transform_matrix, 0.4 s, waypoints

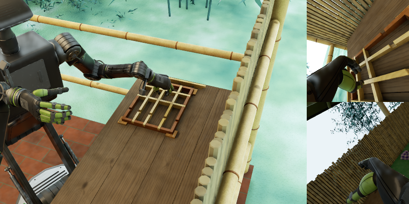R 449 -25 1297, 49 86 -11, 87 -47 15, 96, tips 15 -12 123, 21 106 124, 4 106 125, -13 107 122, -28 104 102. L 252 580 842, -26 29 -92, -74 -67 0, 26, tips 15 -26 125, 24 -67 125, 6 -67 125, -10 -40 66, -21 -39 60. Base. Camera 1229 -379 1998, -55 50 -66, 69 72 -3
right matrix: -0.076 0.868 0.491 0.449 0.173 -0.474 0.864 -0.025 0.982 0.151 -0.114 1.297; gripper: 0.096; thumb: 0.015 -0.012 0.123; index: 0.021 0.106 0.124; middle: 0.004 0.106 0.125; ring: -0.013 0.107 0.122; little: -0.028 0.104 0.102
left matrix: 0.613 -0.744 -0.264 0.252 -0.685 -0.668 0.291 0.580 -0.394 0.002 -0.919 0.842; gripper: 0.026; thumb: 0.015 -0.026 0.125; index: 0.024 -0.067 0.125; middle: 0.006 -0.067 0.125; ring: -0.010 -0.040 0.066; little: -0.021 -0.039 0.060
base: 0.000 0.000 0.000

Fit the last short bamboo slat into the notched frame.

right matrix: -0.077 0.868 0.491 0.449 0.171 -0.474 0.864 -0.025 0.982 0.151 -0.112 1.297
left matrix: 0.867 -0.363 -0.341 0.250 -0.357 -0.930 0.081 0.650 -0.347 0.052 -0.937 0.854; middle: 0.006 -0.067 0.126; ring: -0.010 -0.041 0.066
